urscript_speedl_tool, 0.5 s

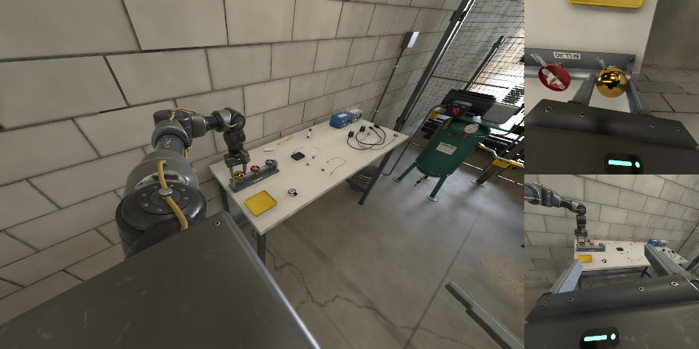R 321 255 93, -30 7 95, 87 -40 30, 110. L -118 577 667, 0 100 0, -90 0 -44, 54. Camera 661, 0 66 75, 100 0 0

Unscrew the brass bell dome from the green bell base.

speedl(in_tool([0.000, 0.000, 0.000, 0.00, 0.00, 0.00]), a=5) # right
rq_move(0) # right
speedl(in_tool([0.000, 0.001, 0.002, 0.00, 0.00, 0.96]), a=5) # left
rq_move(95) # left
